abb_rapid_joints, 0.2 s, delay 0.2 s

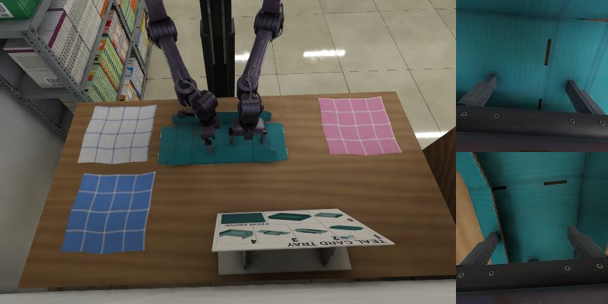R joints 10 -4 -18 77 -30 -90 -40, 455 -50 49, -3 0 -100, -100 3 3, 110. L joints 7 -5 -20 75 22 -83 -3, 462 94 15, 0 0 -100, 2 100 0, 110. Torso joints 876. Base. Camera 964 12 871, -47 0 -88, 5 100 -2
T_ROB_R: MoveAbsJ [10.3,-4.0,-18.3,77.3,-29.9,-90.0,-40.0], vmax, fine, tool0;
T_ROB_R: g_MoveTo 110.0;
T_ROB_L: MoveAbsJ [6.9,-5.2,-19.6,75.4,22.0,-83.2,-3.2], vmax, fine, tool0;
T_ROB_L: g_MoveTo 110.0;
Set_torso [876.5];
Set_base [0.0,0.0,0.0];

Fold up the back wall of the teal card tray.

T_ROB_R: MoveAbsJ [10.7,-4.4,-17.9,75.4,-29.9,-90.0,-40.3], vmax, fine, tool0;
T_ROB_L: MoveAbsJ [7.1,-5.8,-18.8,73.5,22.0,-81.7,-2.9], vmax, fine, tool0;
Set_torso [875.3];
